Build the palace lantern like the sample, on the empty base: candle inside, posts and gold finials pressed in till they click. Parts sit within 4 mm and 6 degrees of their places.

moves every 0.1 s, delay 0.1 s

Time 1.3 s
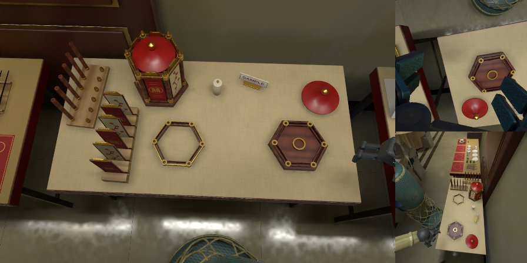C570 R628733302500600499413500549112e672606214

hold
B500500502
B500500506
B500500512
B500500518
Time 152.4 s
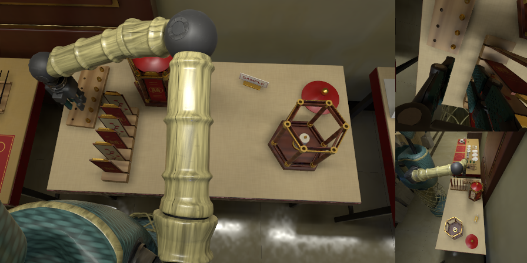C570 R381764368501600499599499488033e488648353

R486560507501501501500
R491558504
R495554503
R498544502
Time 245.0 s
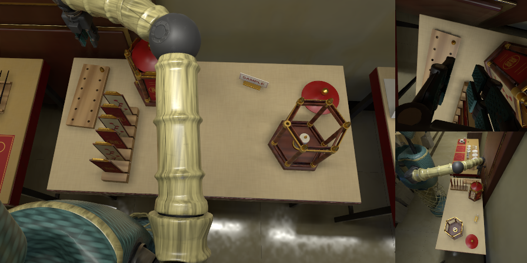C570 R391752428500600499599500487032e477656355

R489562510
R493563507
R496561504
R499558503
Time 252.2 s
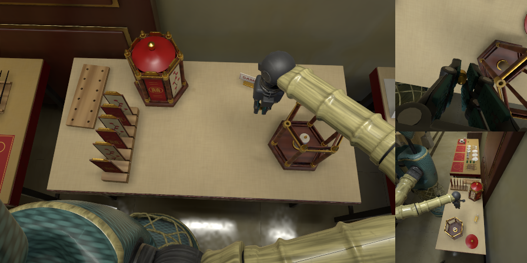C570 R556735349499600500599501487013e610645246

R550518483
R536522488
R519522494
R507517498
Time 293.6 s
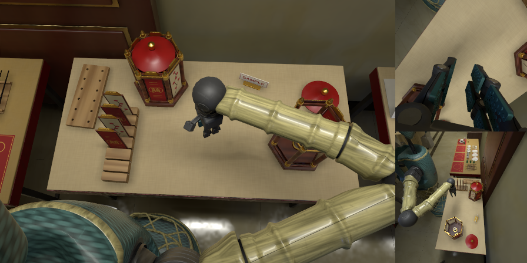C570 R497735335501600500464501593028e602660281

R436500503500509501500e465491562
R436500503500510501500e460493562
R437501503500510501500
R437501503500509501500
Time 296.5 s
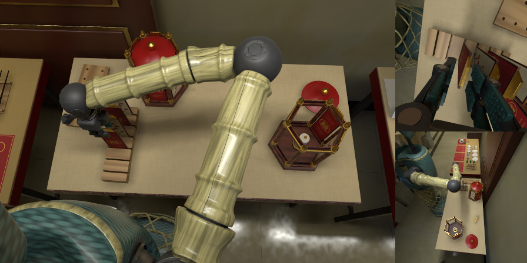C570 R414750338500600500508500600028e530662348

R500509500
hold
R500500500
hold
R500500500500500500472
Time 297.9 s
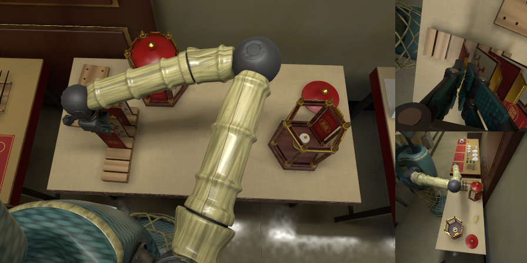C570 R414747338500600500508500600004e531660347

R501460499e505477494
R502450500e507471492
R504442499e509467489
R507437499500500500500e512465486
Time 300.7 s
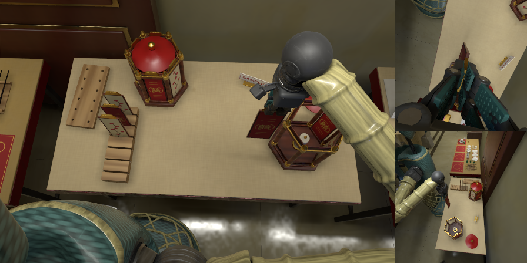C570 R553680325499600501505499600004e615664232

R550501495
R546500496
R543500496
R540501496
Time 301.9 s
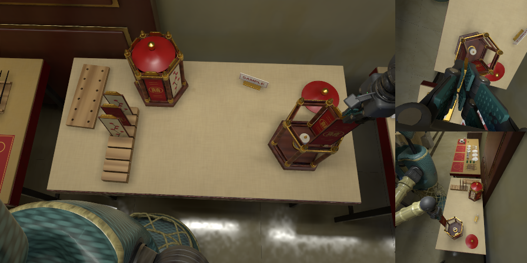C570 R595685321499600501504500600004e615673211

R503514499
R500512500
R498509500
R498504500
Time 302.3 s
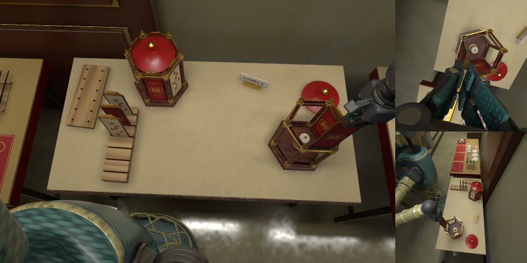C570 R596690320500600500504500600004e614674209

hold
R499499500
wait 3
R498499500
hold
R498499500
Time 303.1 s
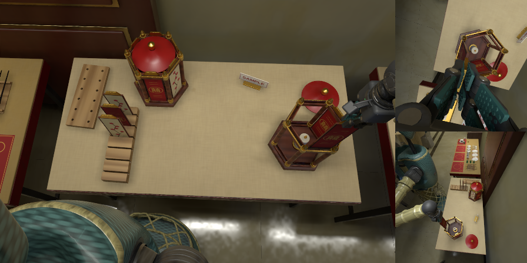C570 R596690320500600501504499600004e614674209

hold
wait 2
R499500500
R499502500
R499504499
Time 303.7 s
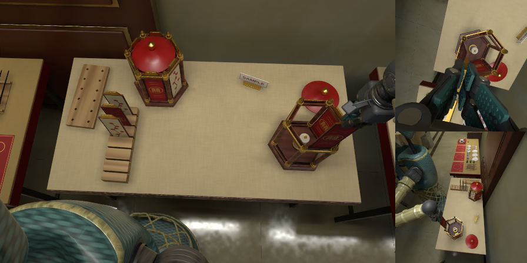C570 R596691320500600501504500600004e614674209

R499505499500500499500
R499505499
R499505499
R499505499
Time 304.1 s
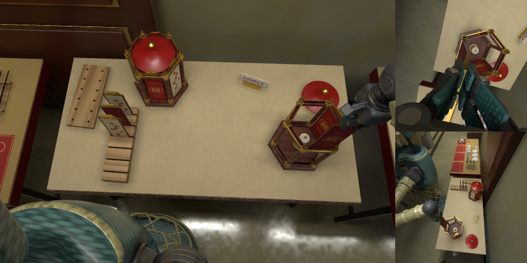C570 R595694320501600501504499600004e614675208

R499505500
R499504500
hold
hold
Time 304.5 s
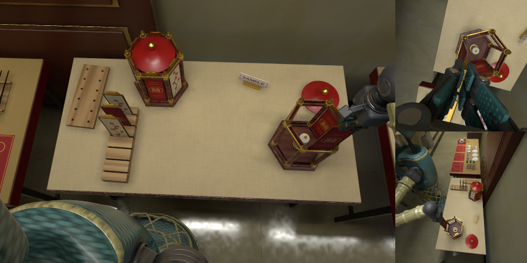C570 R596695320501600500504500600004e614675207

hold
R499511500
R499526500
R499540500
R499548500
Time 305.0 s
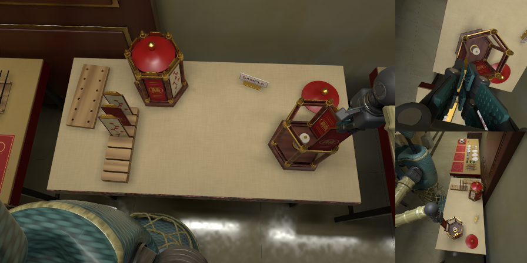C570 R595703320501600500504500600004e614677205

R499553500
R499554500e498502491
R499554500e499501494
R499553500e500502496
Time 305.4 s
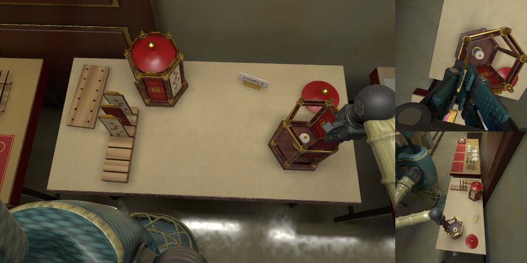C570 R595726320500600500504500600004e613678202

R499545500e501503498
R500535500e500502500
R499523500
R499514500
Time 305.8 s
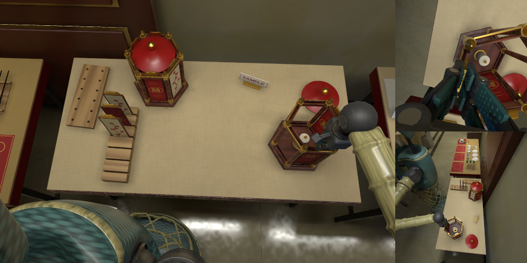C570 R595745320500600500504500600004e613679201

R499510500
R499510500
R500510500
hold
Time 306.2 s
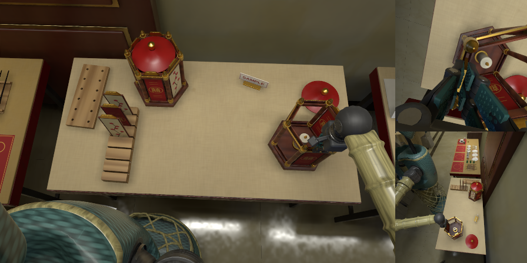C570 R595749320501600501504499600004e613679202

hold
hold
R498500500500500500522
hold
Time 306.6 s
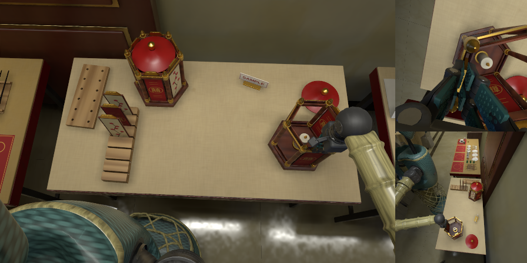C570 R595749320500600501505499600005e613679202

hold
R500500500
R499498500
R499488500
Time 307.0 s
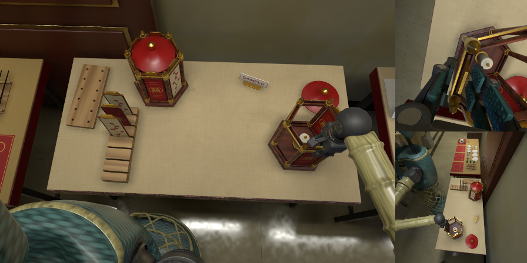C570 R596749320500600501504499600028e613679201

R498476500
R495463501
R489458502
R470470506
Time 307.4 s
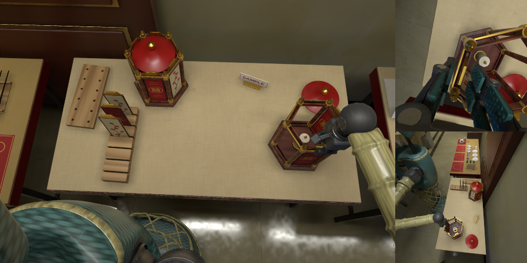C570 R594738320500600501504499600028e613679201

R450487509
R440496511
R437499511
R436500511
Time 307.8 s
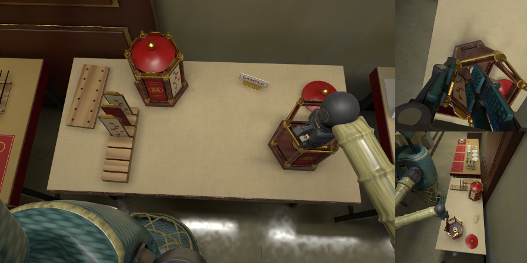C570 R570732324501600501504499600028e615676213

R437500510500501501500e503495542
R438500510e502497545
R438501510
R439500511
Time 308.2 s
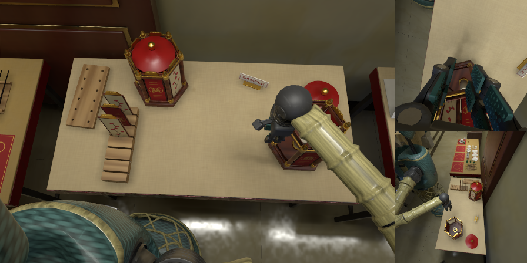C570 R544732329501600501505499600028e615674232

R438500511
R437500511
R438500511499501501500e488495563
R439500510e484498564
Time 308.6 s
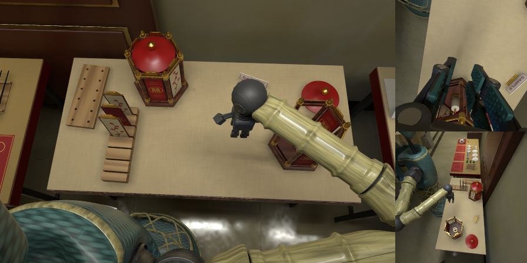C570 R518732333501600500506499600028e611670259

R438500510
R438500511
R438500511
R438499510e466495563
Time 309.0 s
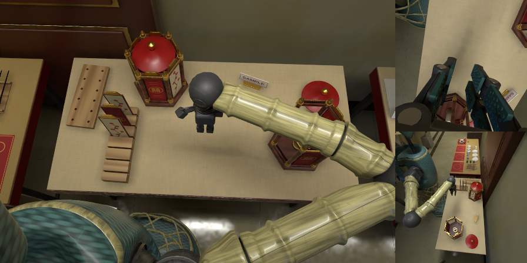C570 R495732337501600500506500600028e600667288

R438499510500501501500e462498561
R439500510e457499559
R439500511e455496556
R438500511e452497553
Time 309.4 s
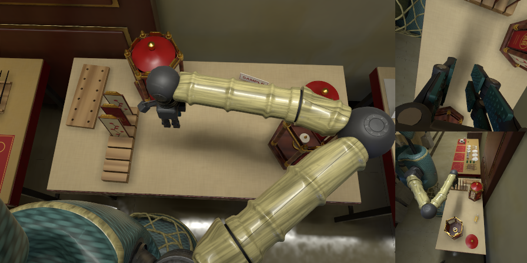C570 R465732342501600500507500600028e581666314

R438500510e450498549
R439500510e447499545
R440500511e445500541
R440500511501501501500e444501537
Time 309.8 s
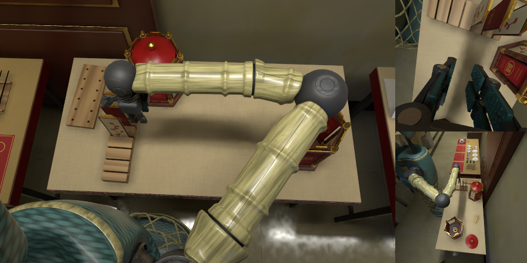C570 R442732346501600500507500600028e557665334

R441503510e446501532
R450515508e455508525
R463526506500500501500e465516518
R481527505e480518510
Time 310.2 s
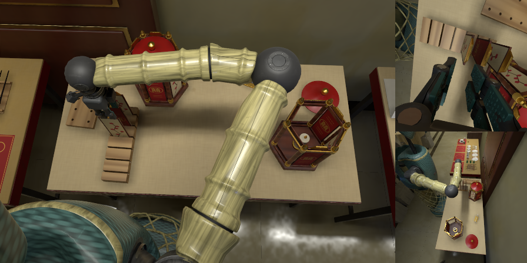C570 R417738350501600500508500600028e536668346

R494522502
R500513500
hold
hold
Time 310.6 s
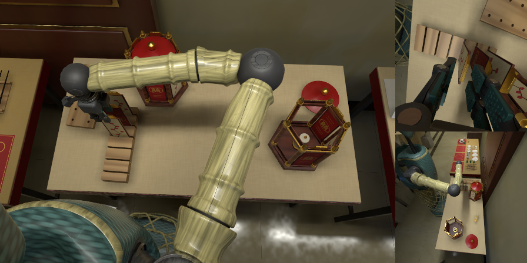C570 R415744350500600500508500600028e534672347

hold
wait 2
R501500500
hold
hold
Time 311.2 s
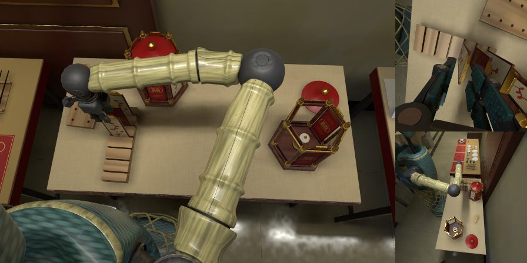C570 R416744350500600500508500600028e535672347

hold
R500509500e500508500
R500518501e501515500
R500520501
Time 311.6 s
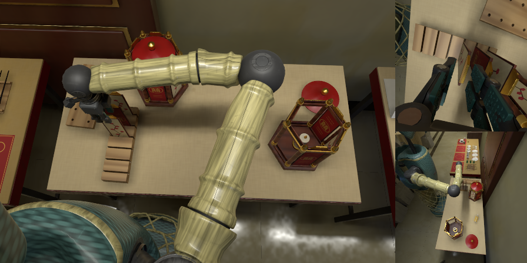C570 R416748350500600500508500600028e535675347

R500516501
R500509500
R500503499
R500500500
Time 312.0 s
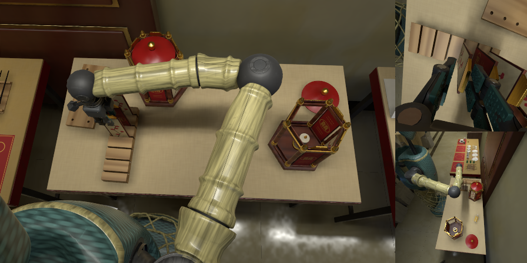C570 R416752351500600500508500600028e535677347

hold
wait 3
R499500500
hold
hold
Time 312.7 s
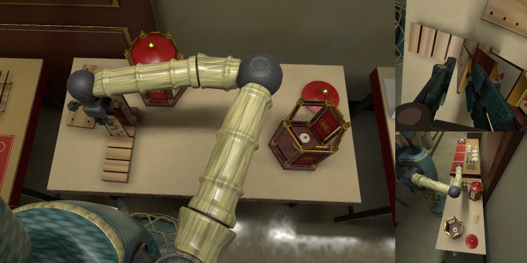C570 R415752351500600500508500600028e534677347

hold
R500499499500500500472
hold
hold
hold
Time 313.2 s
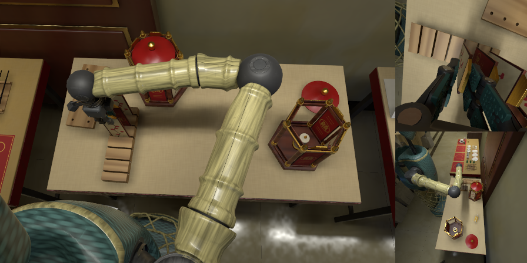C570 R416752350500600500508500600004e534677347

hold
hold
R499494500
R499483500
R500473500
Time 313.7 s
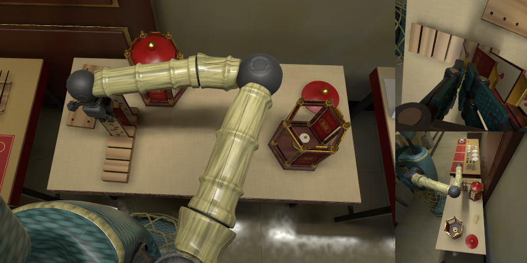C570 R415749351500600500508500600004e534675347

R500466500
R501457500e504477497
R502448500e503475496
R505442500e505470494
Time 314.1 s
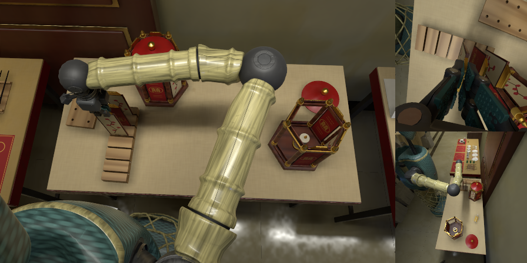C570 R416731351500600500508500600004e536665346

R507439500e507467492
R511439500e511467489
R517440501e514468486
R523444502e520471483
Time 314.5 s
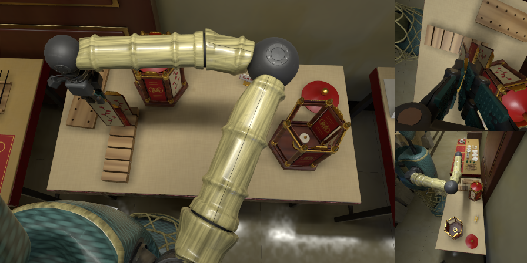C570 R420708351500600500508500600004e541651341

R530446502e525475480
R539454503e531483477
R548462504e538490473
R555474505500499499500e543498470
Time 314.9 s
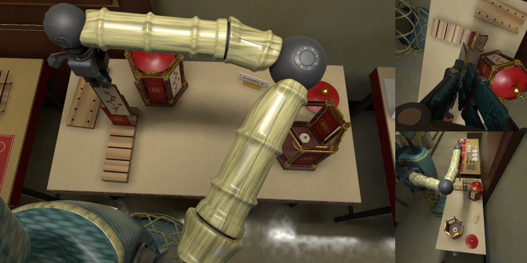C570 R434686352499600500508500600004e555643331

R560486505
R561494505
R562498505e546504459
R563500504e544498454
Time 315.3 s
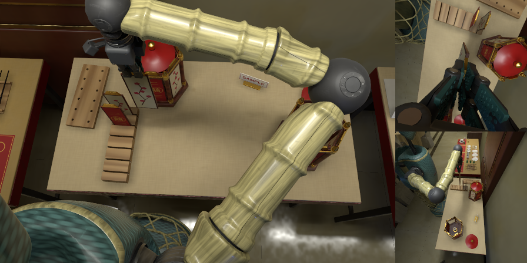C570 R463680354500600500507500600004e575645315

R562500504
R562500505
R563501505500499499500
R563501505e530516460
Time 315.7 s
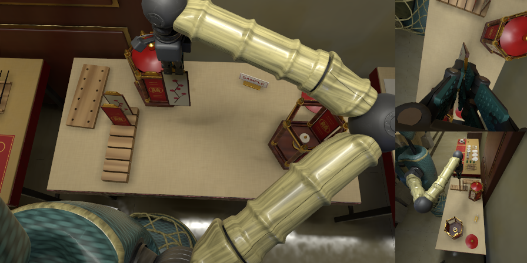C570 R487680356500600500507500600004e591648296

R563500505e527510458
R562500505e523502457
R561500505
R561500505
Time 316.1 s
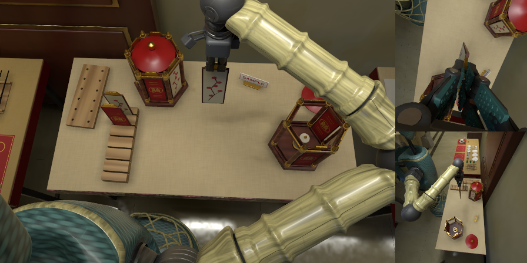C570 R517680358499600500506500600004e602651277

R562500505500499499500
R563500505
R563500505e511512473
R562500505e509511476
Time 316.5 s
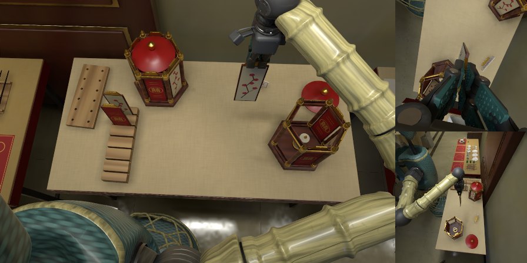C570 R545680360499600500505500600004e608656264

R562500505e508511478
R561500505
R561500505500499499500
R562501505
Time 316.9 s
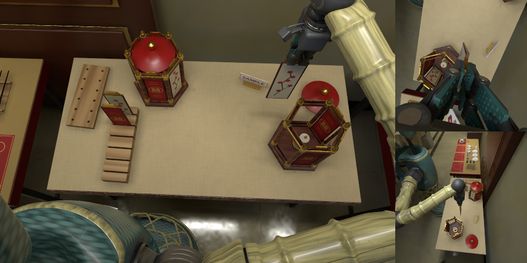C570 R571680362499600500505500600004e611660255

R562502505
R554508505
R541517504500500498500
R525522503
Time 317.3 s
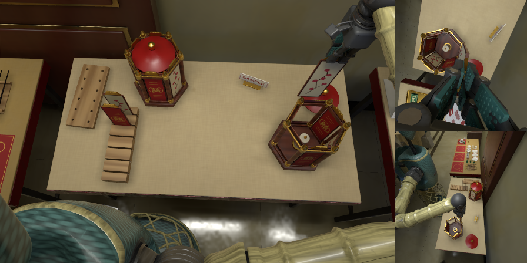C570 R595684364499600499504501600004e612661251

R510521502e502510496
R501514500
R498506500
hold
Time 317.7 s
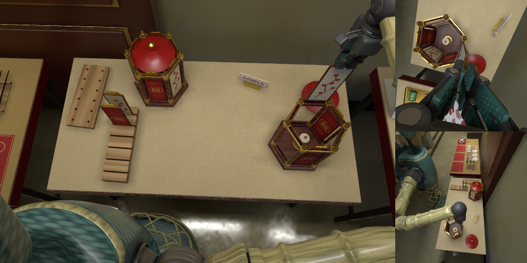C570 R598690364500600500504500600004e613664249

hold
hold
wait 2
R499501500
R499503499
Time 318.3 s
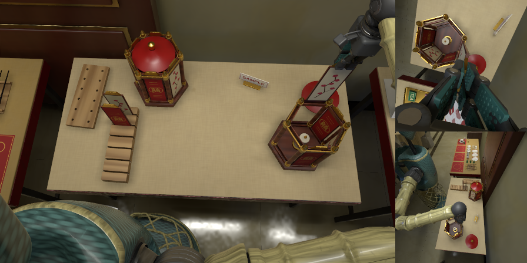C570 R597690364500600500504500600004e613664249

R499504499501500501500
R499504499
R499504499
R499504499
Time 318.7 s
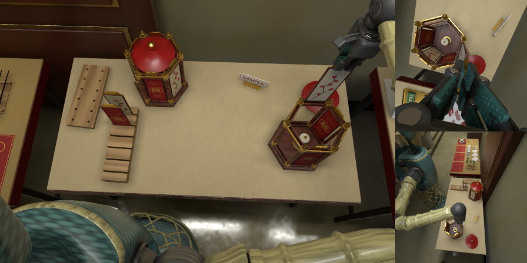C570 R597692364499600501504499600004e613665248

R499504500
R499504500
R499504500
R499504500
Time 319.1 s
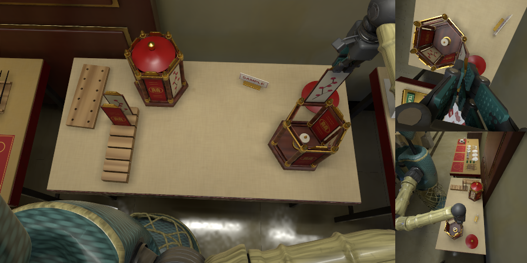C570 R597694364499600500504500600004e613666248

hold
R499501500
hold
hold
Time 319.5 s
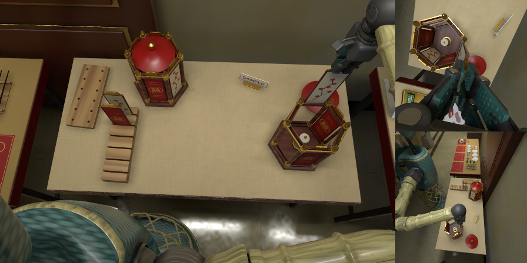C570 R597695364499600500504500600004e613666248

R499511500
R499525500
R499540500
R499548500
